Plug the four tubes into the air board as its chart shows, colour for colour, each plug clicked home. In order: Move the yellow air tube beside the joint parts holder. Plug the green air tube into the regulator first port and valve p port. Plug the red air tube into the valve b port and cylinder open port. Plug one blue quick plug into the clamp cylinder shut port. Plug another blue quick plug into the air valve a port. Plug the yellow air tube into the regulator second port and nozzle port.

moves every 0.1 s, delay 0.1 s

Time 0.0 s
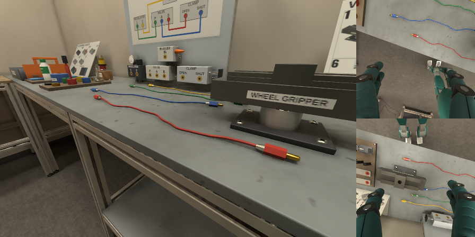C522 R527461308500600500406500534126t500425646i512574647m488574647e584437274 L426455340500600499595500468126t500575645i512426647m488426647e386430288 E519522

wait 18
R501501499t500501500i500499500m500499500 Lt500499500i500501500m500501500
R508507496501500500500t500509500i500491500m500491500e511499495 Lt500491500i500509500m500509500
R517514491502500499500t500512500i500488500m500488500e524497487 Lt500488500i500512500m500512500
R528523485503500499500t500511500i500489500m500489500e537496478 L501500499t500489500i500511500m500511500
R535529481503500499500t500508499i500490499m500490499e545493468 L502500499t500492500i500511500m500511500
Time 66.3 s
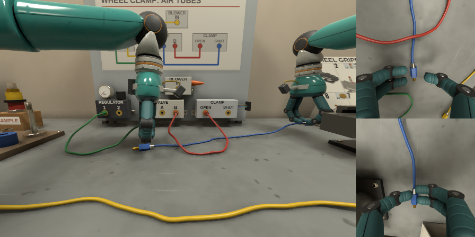C512 R600526354509599494489507599005t500486630i512507630m488510631e609466285 L481529323494599486523488404029t500524629i512477630m488477630e418475298 E500512

L501514501
hold
L500502500
Li500500501
Li500500502
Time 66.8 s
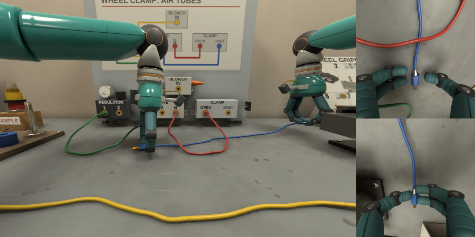C512 R600526354509599494489507599005t500486630i512507630m488510631e609466285 L482534324495599486527488404029t500524629i512478629m488477630e418478298 E500512

Lt500494500i500503501m500504500
Li500504501
Li500504501m500505500
Lt500497500i500504501m500505500
Li500504501m500504500
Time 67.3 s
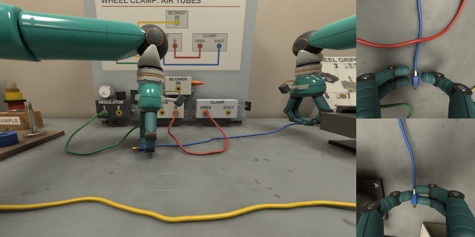C512 R600526354509599494489507599005t500486630i512507630m488510631e609466285 L482534324495599487527488404019t500518629i512482630m488482630e418478298 E500512

Lt500498500i500504501m500505500
Lt500497500i500504501m500505501
Lt500496500i500504501
Lt500496500i500504501m500505500
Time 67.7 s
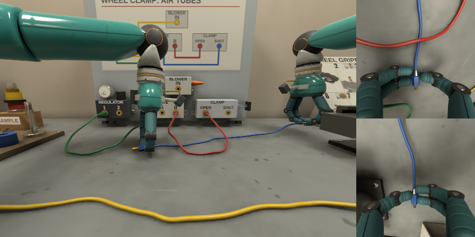C512 R600526354509599494489507599005t500486630i512507630m488510631e609466285 L482534324495599486527488404012t500516630i512487630m488487631e418478298 E500512

Lt500501500i500504501m500500499
Li500505500m500500499
Lt500496498i500502499m500504498
R498499500 L500500499t500495497
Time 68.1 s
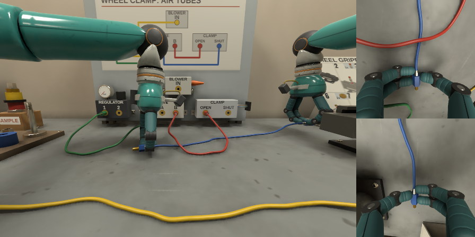C512 R600526354509599494489507599005t500486630i512507630m488510631e609466285 L482534324495599486527488404010t500516630i512491631m488488631e418478298 E500512

R489497499502497500500 L500492499500501500500t500494497i500501498m500505498
R477494499503493501500 L500482500500504500500t500496498i500501499m500504499
R465491497504488501500 L500473502501510500500i500502499
R455489496504484501500 L501470503502516499500t500496498
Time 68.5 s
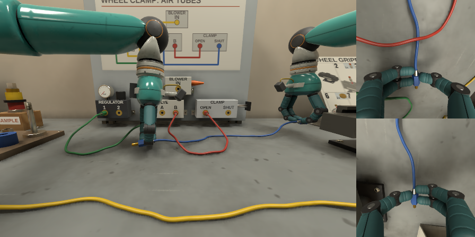C512 R593524354509600497482504598005t500486630i512507630m488510631e610466284 L482529324494599487522488403007t500514629i512490630m488489631e418476299 E500512

R457490494503481501500 L501477504503522499500t500495498i500503499m500504498
R462492493502480501500e496494503 L501485505504526500500e502487501
R468494493500481501500 L502491505504527500500t500494497i500504498m500505498
R471495493500482501500 L502493505503527499500t500493496i500505497m500506497
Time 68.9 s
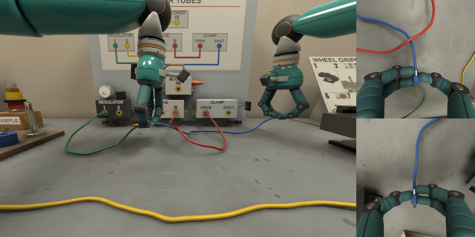C512 R576520352508600504455500589005t500486630i512507630m488510631e609464285 L482520326492599494488493401007t500514630i512490631m488489631e419470299 E500512

R472496494500482501500 L502495507503527499500
R473495495500481501500 L502495508504528499500
R475495496500481501500 L502496510503528499500t500492495i500506497m500507496
R477496498501480502500 L501497513502528499500
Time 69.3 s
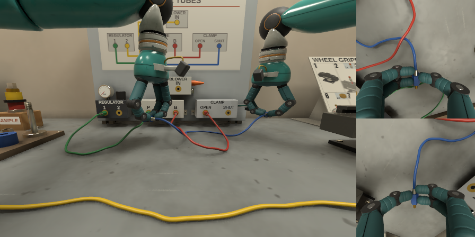C512 R564518349506600506432499573005t500486630i512507630m488510631e606463287 L483517329492600502449498414007t500514630i512490630m488489631e420468299 E500512

R479497500502479503500 L502498517502527500500t500491495m500508496
R481497502502478503500 L502498520502528500500t500490494i500507496m500509496
R483498503502478504500 L502499522501528500500e505495501
R485498505502478505500 L502500525500528500500
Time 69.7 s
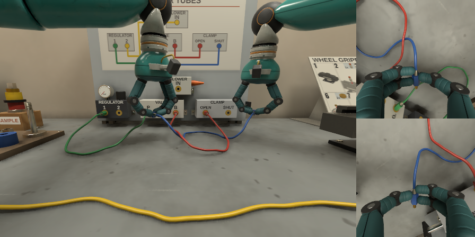C512 R554516350499600510412495548005t500486630i512507630m488510631e604464289 L484516337495600507419500442006t500513630i512491630m488489631e421468300 E500512

R487499506502477505500 L502500526500528500500t500489493i500508496m500510495
R487501508502477505500e496502503 L502502527501528500500
R488503510503478504500 L501504527501526500500t500488492i500509495m500511494
R489506512503479504500 L501507527500524500500
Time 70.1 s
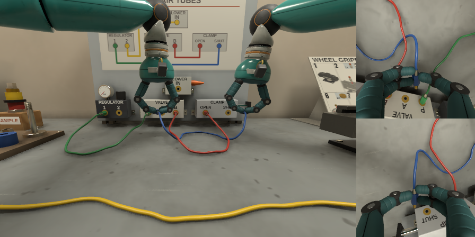C512 R548516353488599510402487515005t500486630i512507630m488510631e603465290 L484517348498600508402500480006t500513630i512491630m488489631e425466300 E500512

R493509513502485503500 L501510523500519500500t500486492m500512494
R497511513501491502500 L501512518501512500500
R499508508500495501500 L500508510501506500500t500485490i500510494m500513493
hold
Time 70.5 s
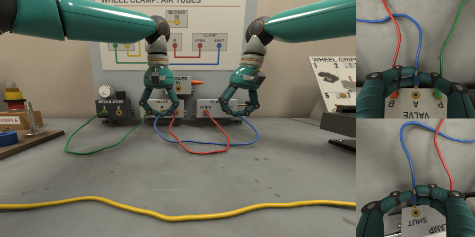C512 R546520358483598509402483495005t500486630i512507630m488510631e599468292 L485521357500600508400500504006t500513630i512491630m488489631e430468301 E500512

R500500500 Lt500484489i500511493m500514492
hold
R500500501501500500500 L500500501
R499500504 L500500504503500500500t500483488i500512492m500515491
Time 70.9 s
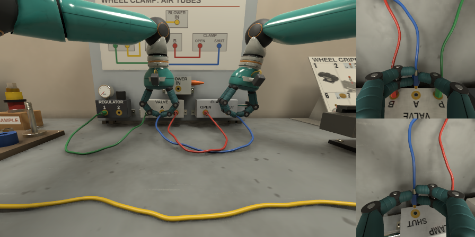C512 R545520358482598509402483494005t500486630i512507630m488510631e598468292 L485521358500600509400500504006t500513630i512491630m488489631e431469302 E500512

R499500508502500500500 L501499508505500500500
R499499509 L500500509504500500500
R500499508 L500500508
R499500506 L501500506
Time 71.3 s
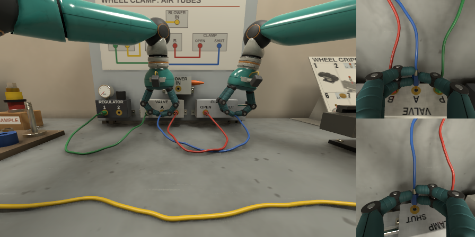C512 R545520361482598511402483494005t500486630i512507630m488510631e597469293 L485521361500599514400499504006t500513630i512491630m488489631e431469302 E500512

R500500505 L501500505
R500500503 L500500503
hold
L500500501
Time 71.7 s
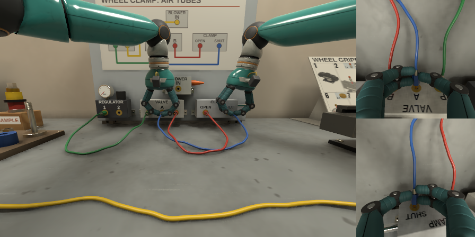C512 R545520363482598511402483494005t500486630i512507630m488510631e595469294 L485521363500599514400499505005t500513630i512491630m488489631e433469302 E500512

hold
R500500501
R500500502 L500500502
R500500504 L500500504
R500500505 L500500505
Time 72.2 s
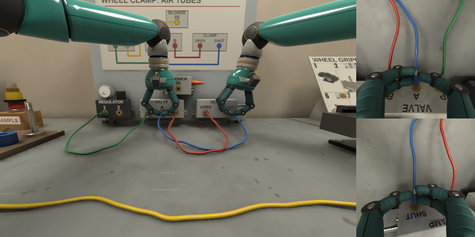C511 R545520363482598511402483494005t500486630i512507630m488510631e595469294 L485521363500599514400499504005t500513630i512491630m488489631e433469302 E500512

R500500506 L500500506
R500501507 L500500507
R500501506 L500500506
R500500507 L500500507
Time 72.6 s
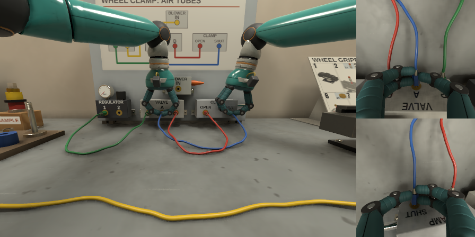C511 R545520365482598511402483494005t500486630i512507630m488509631e593469295 L485521364500599514400499505005t500513630i512491630m488489631e434469302 E500512

R500500508 L500500508
R500500509 L500500509
R500501510 L500500510
R500501511 L500501511
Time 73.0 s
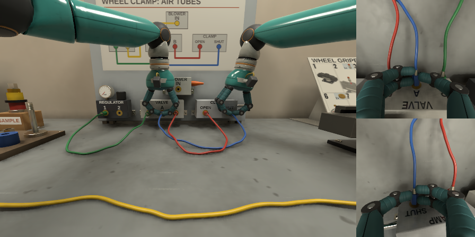C511 R545520366483598511402483494005t500486630i512507630m488509631e592469296 L485521366500599513400499505005t500513630i512491630m488489631e436469303 E500512

R500501509 L500501509
R500501509
L500501509
hold
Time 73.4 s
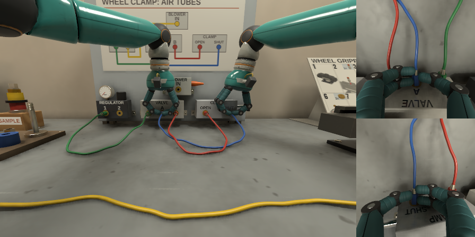C511 R545520367483598511402483494005t500486630i512507630m488509631e591469297 L485521367500599513400499505005t500513630i512492630m488490631e437469303 E500512

hold
R500501505 L500501505
R500501501 L500500501
R500501499 L500500499
R500501498 L500500498
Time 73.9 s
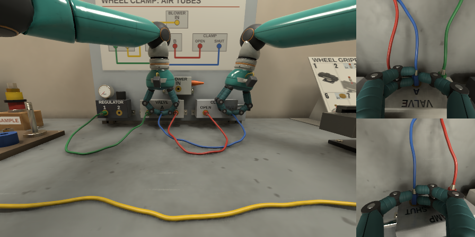C512 R545520366483598512402483494005t500486630i512507630m488509631e592469295 L485521366500599514400499505005t500513630i512492630m488489631e436469302 E500512

R500501498 L500500498
L500500498500501500500
hold
R500500498500500500500
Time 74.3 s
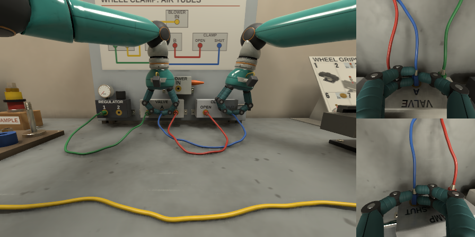C512 R545520366482598512402483494005t500486630i512507630m488509631e593469295 L485521365500599514400500505005t500513630i512492630m488489631e435469302 E500512

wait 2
R500500499 L500500498t500484488i500512493m500515492
Rt500511492i500494495m500491494 L500500499t500489492i500506495m500509494
Rt500500497i500506498m500503498 Lt500501497i500495499m500497498
Rt500492499i500514500m500512500 L501499499t500509500i500487500m500489499
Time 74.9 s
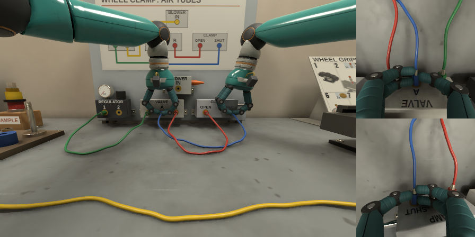C512 R545520366482598512402483494005t500486630i512507630m488509631e593469295 L485521366500599514400500505005t500513630i512492630m488489631e435469302 E500512

R500498499t500490500i500515501m500513500 L501498499t500511501i500486501m500488500
R500496498t500490501m500511501 L500496498t500511501
R502489493t500496501i500505501m500505501 L499489492500499500500t500504500i500496501e492491499
R504482484500502500500m500501500 L497481483500497500500i500499500
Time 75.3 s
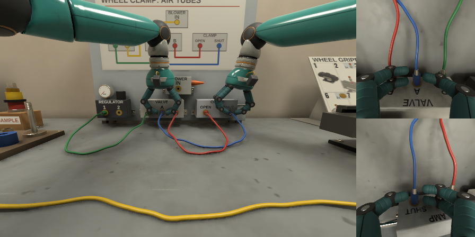C512 R545519366482598512402483494027t500477629i512521630m488521630e593469295 L485520365500599514400500505027t500523630i512479630m488479630e435468302 E500512

R507477468498509499500t500501500e525484485 L492477468499491500500
R508479455497516497500e530482481 L485479455498484501500m500500501
R508486450496522497500e529485480 L479487450497477501500
R507496448495527496500 L474497448497472501500m500501500
